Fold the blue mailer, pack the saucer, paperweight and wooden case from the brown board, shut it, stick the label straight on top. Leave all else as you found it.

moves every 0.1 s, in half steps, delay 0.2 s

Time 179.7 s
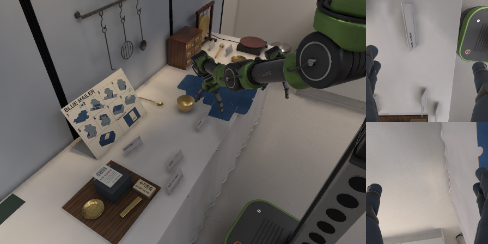C542 R642725571500600500421500561126t500425646i512574647m488574647e643650499 L536702511500600500579500439126t500575645i512426647m488426647e554619445

R500498497 L501498496
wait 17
R501496498502500501500t500501500i500499500m500499500 Lt500499500i500501500m500501500
R498482499507502511500t500509500i500491500m500491500 L495498494502496501500t500491500i500509500m500509500
R497466500514502524500t500512500i500488500m500488500 L485498491503492502500t500488500i500512500m500512500
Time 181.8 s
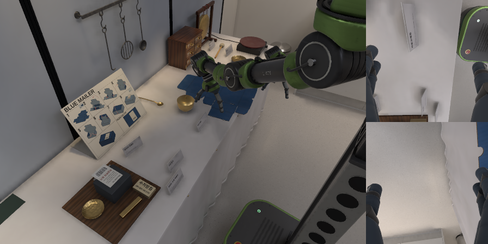C542 R642725571500600500421500561126t500425646i512574647m488574647e643650499 L536702511500600500579500439126t500575645i512426647m488426647e554619446

R495440504526504538500t500511499i500489499m500489499 L469502484508482506500t500489500i500511500m500511500
R494420505534502547500t500510499i500490499m500490499 L453504479512474507500t500489500i500511500m500511500
R493402502539500548500t500503500i500498500m500498500 L442506470515464509500t500497500i500502500m500502500
R492396501539500545500t500513501i500490501m500490501 L434502467515460509500t500488501i500509501m500509501
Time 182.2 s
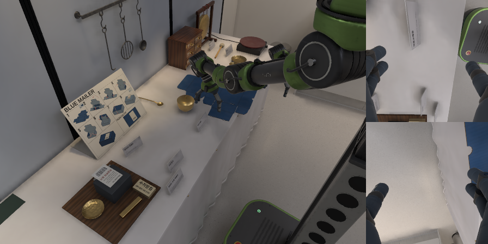C542 R640719572486599509423483561105t500438646i512560647m488560647e647653491 L533703510498600502583503444106t500562646i512439647m488439647e553624441

R478410503535504537500t500504501i500497501m500497501 L433500463517456511500t500498500i500499500m500499500
R459428507529512528500t500513501i500489501m500489501 L431498462517456511500t500490500i500508500m500508500
R432444513524524524500t500498499i500501499m500501499 L436494458518456509500t500501499i500501499m500501499
R408452517521534522500i500502499m500502499 L438490452517456508500t500493500i500505500m500505500
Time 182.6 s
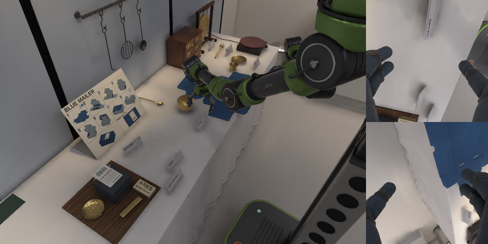C542 R638704573464589527430455556089t500447646i512553647m488553647e650656482 L523703506492599509592511462092t500554646i512445647m488445647e552632432

R391452517519542525500t500494499 L443486446518456506500t500504499i500498499m500498499
R384450509515546529500 L448482440518454506500i500498500m500498500
R383448498513548533500 L453476436518454506500
R384448486509548535500 L459472433516456505500t500502500i500499500m500499500
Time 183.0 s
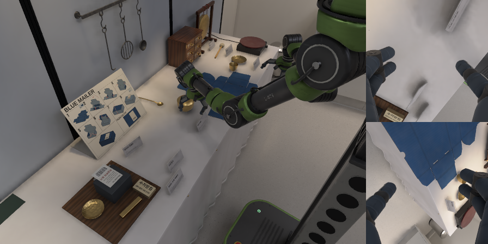C542 R625695577460580545447439559090t500446646i512553647m488553647e648656478 L512702499484598515598518488086t500550646i512448647m488448647e553640420

R384448473502548537500 L465466430518456503500
R387450460492548539500 L471464427519456502500
R390452450487548540500 L478460424519458502500
R395454439481546541500 L482458423517458501500
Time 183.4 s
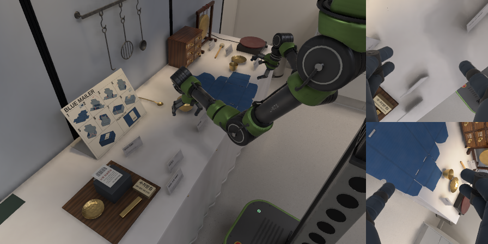C542 R605687576461569560477429566092t500445646i512554647m488554647e647657474 L505698488477595520597520516092t500555645i512446647m488446647e556648408

R402458427478544538500 L488454425517460501500
R408462416472540536500 L493452424517462501500
R414466408466538534500 L499448426517464501500
R422468402463534532500 L505448428518464499500
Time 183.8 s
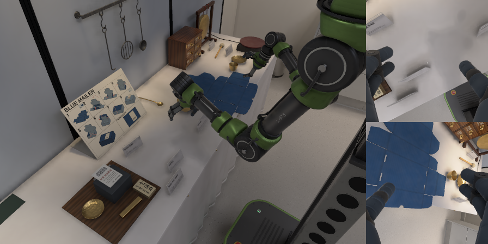C542 R587679567463566565512434574092t500445646i512554647m488554647e647657470 L501691476471593523589518541092t500555645i512446647m488446647e562653396

R428472397460532529500 L511446430518466499500
R435474391459528527500 L513444431518466499500
R443476388454526523500 L517442432517468498500
R450476385453522519500 L519442436517470498500
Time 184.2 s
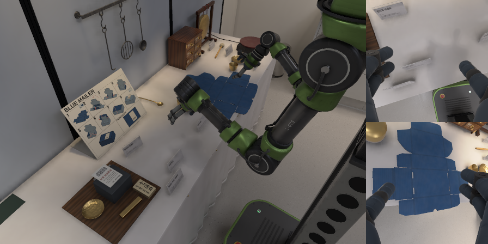C542 R572673549463573557542458581092t500445646i512554647m488554647e648658466 L502681462465590527577511562092t500555645i512446647m488446647e572657384

R455476385452518516500 L520446442515474497500
R459478390455516513500 L519452449514478498500
R469482410464512510500 L517464462511484499500
R479486433474510508500 L512476474507488501500
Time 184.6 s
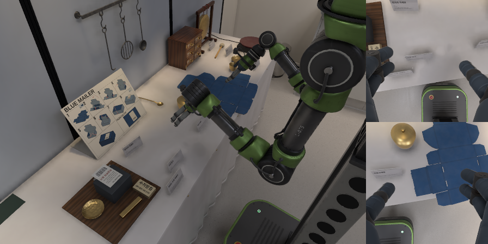C542 R563670529462583541556485582092t500445646i512554647m488554647e649658464 L505672452462588529566504575092t500555645i512446647m488446647e580658377

R489492461484506505500 L508486486
hold
hold
R501500498
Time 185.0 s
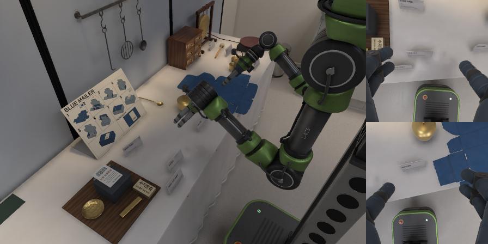C542 R559668518461587531561499580092t500445646i512554647m488554647e650658464 L506668448460586530561500580092t500555645i512446647m488446647e583658375

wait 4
R504498498 L502498497
hold
hold
hold
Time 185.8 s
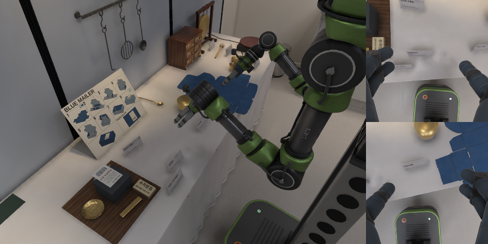C542 R559668518461587530561500580092t500445646i512554647m488554647e650658464 L507668448460586530560501580092t500555645i512446647m488446647e583658375

hold
R501498498 B500496501
B501490502
B501483504
L505498504500500500500 B501476505
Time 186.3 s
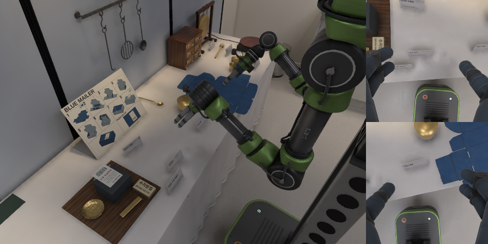C542 R560668518461587530560500580092t500445646i512554647m488554647e651658465 L507668448460586530560500580092t500555645i512446647m488446647e585658376

B502468507
B503462509
B503456510
B503451511
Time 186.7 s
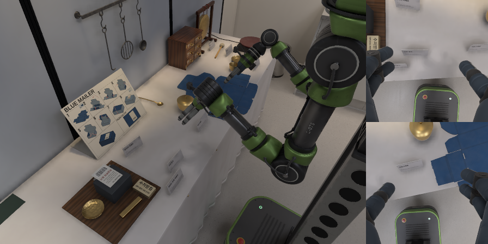C542 R563667524460587530559500580092t500445646i512554647m488554647e655658472 L511668454460586530559500581092t500555645i512446647m488446647e590658383

B503446512
L504498501 B504442513
B504437514
B504434515
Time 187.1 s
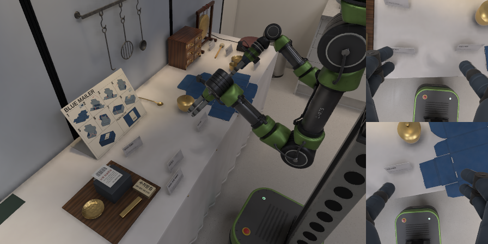C542 R572667542459587528556500583092t500445646i512554647m488554647e666658495 L523668469458586528556500583092t500555645i512446647m488446647e605658403

B504432516
B505430516
B505429516
B505429516
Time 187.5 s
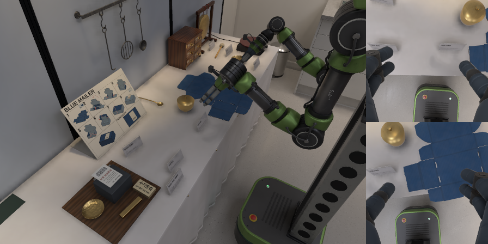C542 R580668560458587527553500585092t500445646i512554647m488554647e675658514 L534668485457586526553500585092t500555645i512446647m488446647e617658420

B505429516
B504430516
B504432515
B504435514
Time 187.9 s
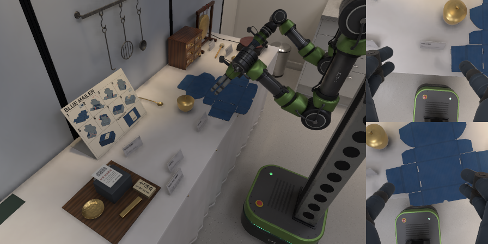C542 R589668583457587524549500587092t500445646i512554647m488554647e686658542 L547668506456586524549500587092t500555645i512446647m488446647e633658445

B504439514
B504443513
B504447512
B503452511
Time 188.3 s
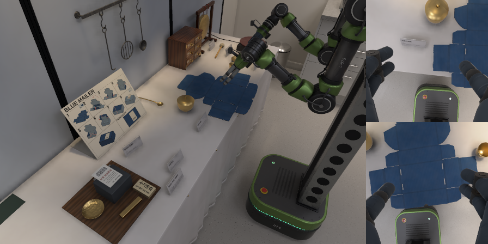C542 R598668607455587522545500590092t500445646i512554647m488554647e698658573 L560668528455586522544501590092t500555645i512446647m488446647e650658473

B503458510
B502464508
B502470507
B501477505
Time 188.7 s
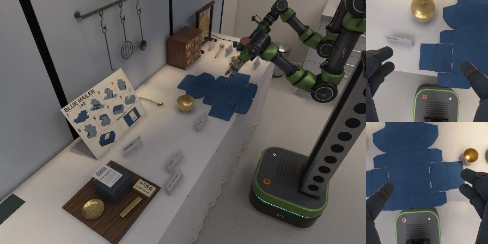C542 R602668621455587521542500591092t500445646i512554647m488554647e702658587 L566668541454587521542501591092t500555645i512446647m488446647e656658486

B501485503
B500492502
hold
hold
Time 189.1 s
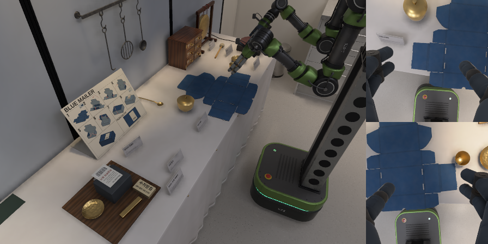C542 R605668629455587520541500591092t500445646i512554647m488554647e705658596 L569668549454586520541501591092t500555645i512446647m488446647e661658495

hold
hold
hold
hold
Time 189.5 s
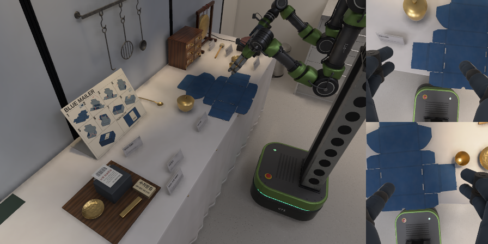C542 R604667628455587520540500591092t500445646i512554647m488554647e705658597 L569668548454586520540500592092t500555645i512446647m488446647e661658496

R503502500 L503502500
R501512498e500514500 L501512498e500514500
R502528497e499530502 L502528497e500530500
R501544498e500546500 L501546498e500546500
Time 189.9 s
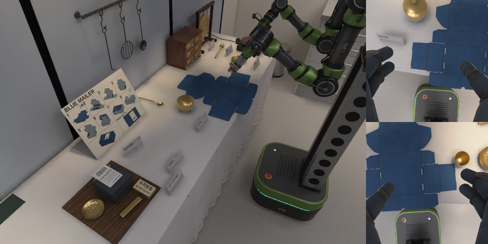C542 R605668629455587520540500591092t500445646i512554647m488554647e705658597 L570668548454586520540500591092t500555645i512446647m488446647e661658496

R501558498e503552500 L501558498e503552500
R502562501e504554498 L502562501e503554500
R503562500e504554498 L503560500e503554500
R503556500e500554500 L503556500e500554500
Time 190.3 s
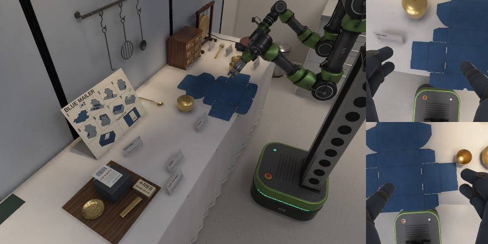C542 R604676629455587520540500591092t500445646i512554647m488554647e706666597 L569676548454587520540500591092t500555645i512446647m488446647e662666495

R501552498e499554502 L501552498e500554500
R501552498e499554502 L501552498e500554500
R501552498e499554502 L501552498e500554500
R501550498e499554502 L503552500e499554502
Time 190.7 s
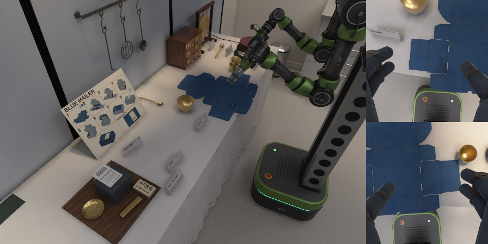C542 R605686629455587520540500591092t500445646i512554647m488554647e706675597 L570686548454586520540500591092t500555645i512446647m488446647e662675495

R503550500e499554502 L503552500e499554502
R503548500e496554502 L503548500e497554500
R503540500e492554504 L501538498e493554502
R500524500e492538504 L501524498e493538502
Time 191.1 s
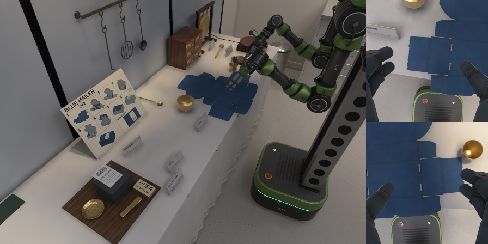C542 R605693629455587520540500591092t500445646i512554647m488554647e706682597 L570693548454586520540500591092t500555645i512446647m488446647e662682495

hold
hold
hold
R499510502498500499500t500502500i500498500m500498500 L498508503500500497500t500498500i500501500m500501500
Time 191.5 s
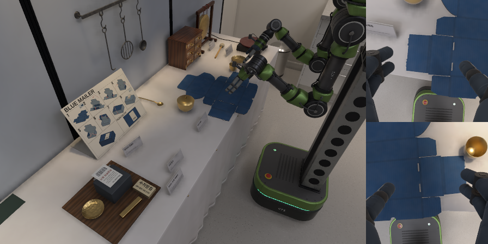C542 R604698629454587520540500591092t500445646i512554647m488554647e705689597 L569699548454586520540500592092t500555645i512446647m488446647e661689496

R491520508496500495500t500510500i500490500m500490500 L490518510498500493500t500490500i500510500m500510500
R477538517493500489500t500512497i500488497m500488497 L477538523497500488500t500488497i500512498m500512498
R463554525489498484500t500512493i500488493m500488493 L466556531496502482500t500488494i500512495m500512495
R454568530485498481500t500513486i500486485m500486485 L457570540496502476500t500487486i500512487m500512487
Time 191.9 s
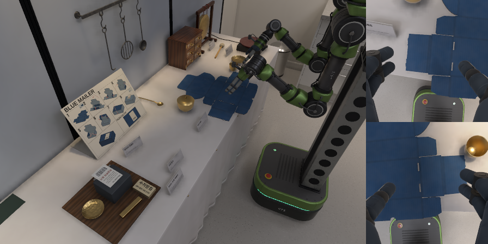C542 R604700629456588519540500591081t500451645i512548646m488548646e703689598 L569700549456588520540500592082t500550645i512451647m488451647e658689497

R449576534483498479500t500507496i500498500m500498500 L454576543495502474500t500492494i500505497m500505497
R447580535482498478500t500510498i500494499m500494499 L453578544495502471500t500491498i500506499m500506499
R447582535482498478500t500503495i500498496m500498496 L450580545495502471500t500497494i500503493m500503493
R447582535482498478500t500506496i500493495m500493495 L450580545494502472500i500502493m500502493
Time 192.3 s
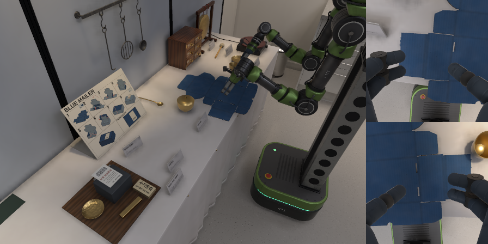C542 R597710634465593512540503592054t500464635i512535637m488535637e695688603 L562711555466593518541497591055t500536635i512464638m488464638e650688500

R447582535483498477500t500511495i500491496m500491496 L450580545495502474500i500501493m500501493
R446580537484500478500t500498499i500502500m500502500 L450580545495502474500t500497498i500502499m500502499
R447580535484500478500t500504495i500496494m500496494 L450580545495502474500t500490496i500508497m500508497
R450578535483500479500t500493498i500504496m500504496 L451578543495502474500t500501500i500500499m500500499
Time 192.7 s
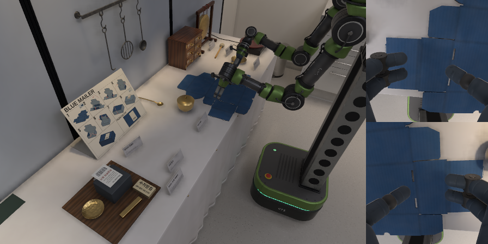C542 R587726640479598501539508592037t500474632i512528634m488528634e677683613 L553726563485598515541493591048t500532629i512468632m488468632e632683508

R456572531485498481500 L455572541494502475500
R465556526488498486500 L466556531496500479500
R475538516493498489500 L478538521498500486500
R489520507496500495500 L491520511
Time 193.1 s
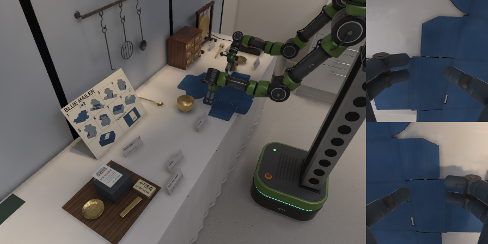C542 R579738645490599492540511591044t500469629i512530630m488530630e666676621 L546738570499599512541489591044t500530629i512470631m488470631e619677513

hold
L503500500500500500500
R501498498500500500500
R501500498 L501500498
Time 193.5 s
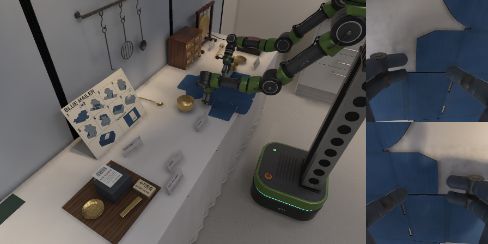C542 R576743647495599489540512591048t500467629i512532630m488532630e658671625 L543743573505599511540488591047t500533629i512468631m488468631e611672517

hold
hold
hold
hold
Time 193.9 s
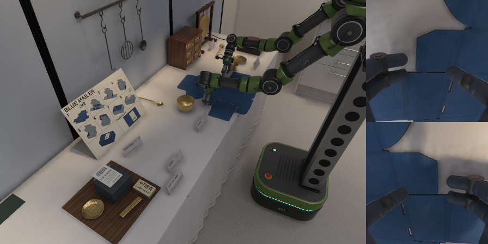C542 R576744647495599489540512591048t500467629i512532630m488532630e658671626 L543743573505599511540488591047t500533629i512468631m488468631e611671517

R502496497 L502496497
hold
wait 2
R501510498 L503510500
R500522497 L503522502
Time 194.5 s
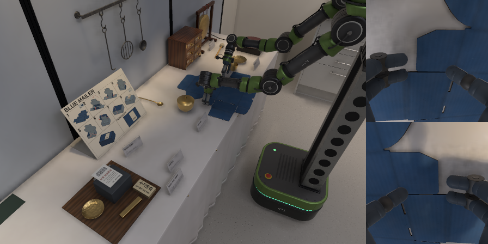C542 R576743647495599489540512591048t500467629i512532630m488532630e658671625 L543743572505599511540488591047t500533629i512468631m488468631e611672517

R500530497 L503532502
R498530496 L503532502
R500522497 L503522502
R500510497
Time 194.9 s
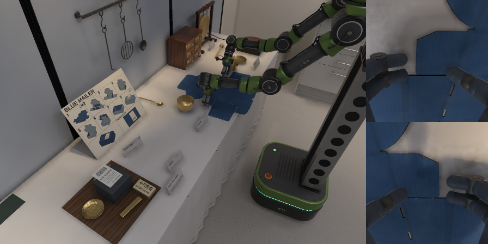C542 R576747647495599489540512591048t500467629i512532630m488532630e657669626 L543747573505599511540488591048t500533629i512468631m488468631e610671518

R499502492 L505502506
R497500485 L509502512
R493500479 L511502519
R493500479i500500501m500500501 L511502519
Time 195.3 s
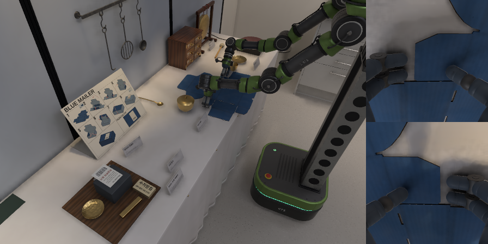C542 R575749646495599489540512591048t500467629i512532630m488532630e656669626 L543749574505599511540488591048t500533629i512468631m488468631e609670518

L510502513
R497498490 L508500506
R501490493500500503500 L508490503502500501500i500502500m500502500
R501476493499500504500i500497500m500497500 L506476502503500502500m500503500
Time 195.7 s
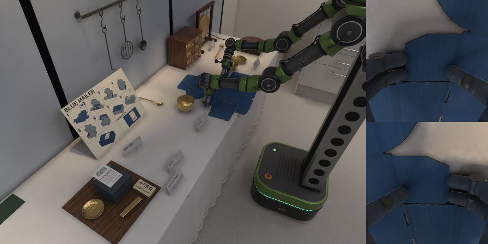C542 R574749644495599489540512591049t500467629i512534631m488534631e656669625 L544749576504599511540488591050t500533629i512466631m488466631e610670519

R500460490495500509500 L506462505509500502500i500504499
R499450489490500513500i500496499 L507450508516500502500i500504499m500504499
R498448483481498518500i500495499m500495499 L511448511527502498500i500505499m500505499
R495450481473498522500 L513450515535502494500m500506499
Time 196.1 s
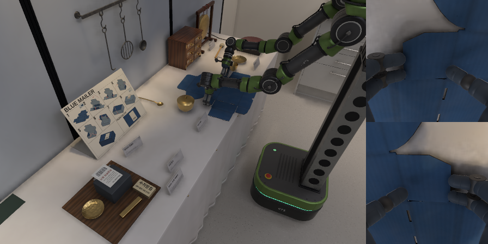C542 R574745643492599488540514591050t500467629i512535632m488535632e659672623 L544745577503599513540487591050t500533629i512466631m488465631e613673518

R494456478466498524500i500494498m500494499 L514456518541504489500i500506499
R494462475460496525500m500493499 L514462521544504486500m500507499
R492470474458496525500i500494498m500493499 L516470522547504485500i500506498
R492476474456496527500i500498500 L514476524548504484500i500506499m500507500
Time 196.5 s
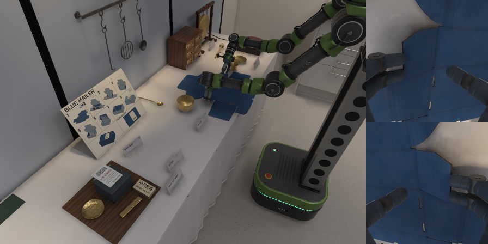C542 R573737641481595474537531588050t500467629i512533631m488534630e662673625 L546737579506595531541469586050t500533629i512466631m488466630e614674514

R490482470456496527500i500502501m500493501 L518484526548504484500
R490488464460496525500 L521488532545504487500i500501501m500502503
R484498455474496520500i500505501m500499503 L523498538532502494500i500498501m500499504
R482512448491500515500i500506502m500502504 L527510546518502503500i500496502m500495505
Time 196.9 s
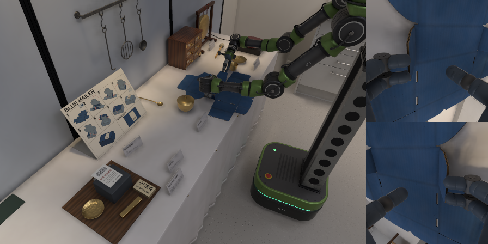C542 R571732637471584455529553580044t500467629i512528629m488528627e661671628 L547732583514585552540448575042t500533629i512473629m488473627e612673513

R480524441509502512500i500503501m500507505 L531524554503500512500i500495502m500491506
R478530437520504510500i500500501m500507504 L530528556494498521500i500496501m500492503
R480536444525504510500i500499500m500505502 L529536550490496525500
R484544452525504507500m500504501 L527546541492494524500m500496500
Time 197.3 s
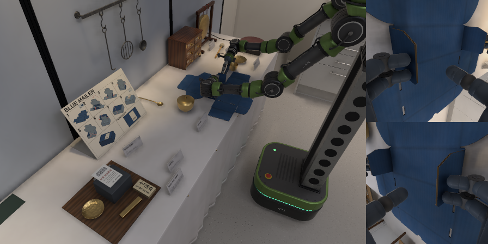C542 R568733629464577447523562575046t500467629i512533631m488527631e661672626 L551733590515577562541438567045t500533629i512471630m488471631e613673514

R490544467519504505500m500503500 L518546529492496517500
R495540481m500503500 L509540517494496511500m500498500
R499526492506502499500 L504526508m500499500
R500514497503500500500m500502500
